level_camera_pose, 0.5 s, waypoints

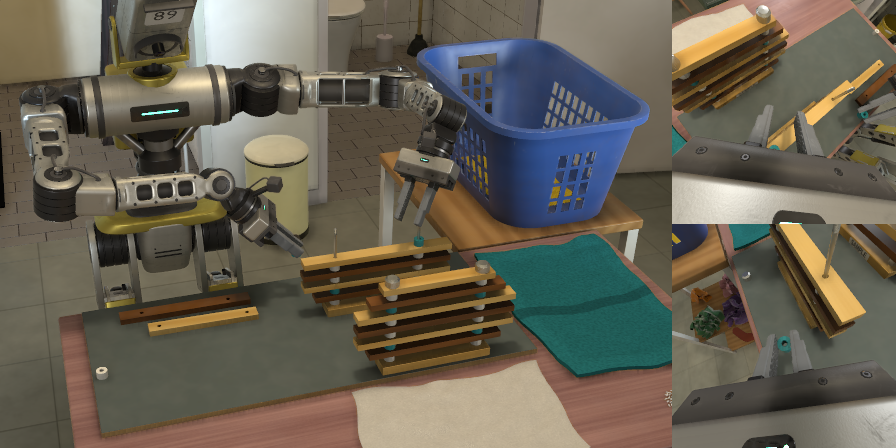R -72 993 1687, 72 69 6, 8 0 -100, 18. L 144 893 1633, -34 76 -55, -85 0 53, 31. Base. Camera 1112, 0 49 87, 100 -1 0
R482748672572569506508500400018 L536723658466576445415500553031 B500500500

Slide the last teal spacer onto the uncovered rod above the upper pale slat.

R489726658572569506508500400012 L529730644464581453421500561031
